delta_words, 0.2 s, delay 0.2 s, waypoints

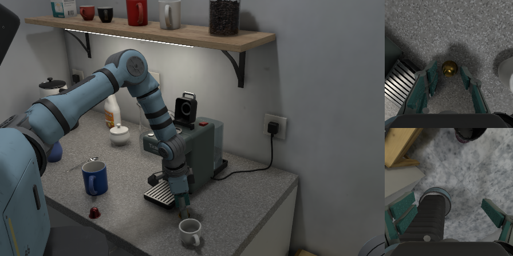R 231 549 310, 0 100 0, 16 0 -99, 120. L -31 667 895, 12 98 14, 12 12 -98, 47. Camera 698, 0 41 91, 100 1 0

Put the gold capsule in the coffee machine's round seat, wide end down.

R right 0 L right 0 tipaway 0 close 24
